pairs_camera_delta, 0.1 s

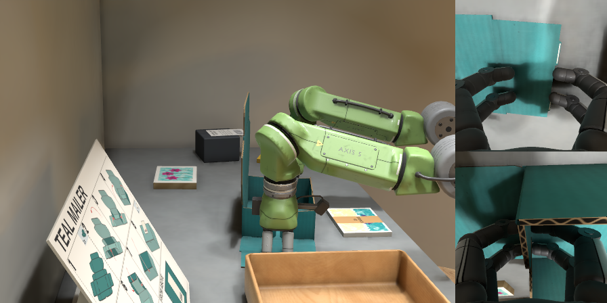R 117 123 1540, -29 92 27, -8 26 -96, 0, tips 19 -9 127, 18 6 127, -18 6 130, -18 -8 131. L 92 211 1214, -1 92 39, -8 39 -92, 45, tips 19 33 131, 18 -28 131, -18 -28 131, -18 33 131. Base. Camera 517, 2 -97 -26

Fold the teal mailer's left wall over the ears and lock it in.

R: position x=+3 y=+15 z=+2 rotation rx=-0.1 ry=-0.1 rz=+0.4 thumb thumb_x=+0 thumb_y=+14 thumb_z=-7 index index_x=+0 index_y=-21 index_z=-13 middle middle_x=+0 middle_y=-21 middle_z=-17 ring ring_x=+0 ring_y=+23 ring_z=-18 | L: position x=+1 y=+2 z=+11 rotation rx=+0.8 ry=+0.1 rz=-0.3 grip=-13 thumb thumb_x=-1 thumb_y=-5 thumb_z=+0 index index_x=+0 index_y=+2 index_z=-1 middle middle_x=+0 middle_y=+3 middle_z=-1 ring ring_x=+0 ring_y=-5 ring_z=+0
